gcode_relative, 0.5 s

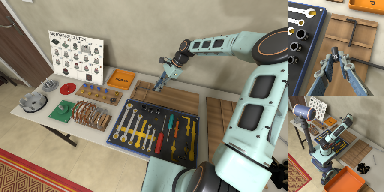R 515 228 88, -24 41 -88, 86 50 0, 17. Base. Camera -9 156 680, 58 18 -80, 30 -96 0

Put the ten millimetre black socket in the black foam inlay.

G91 G1 X-64.6 Y-10.2 Z8.9 A-28.7 B-15.4 C3.8 S9.5
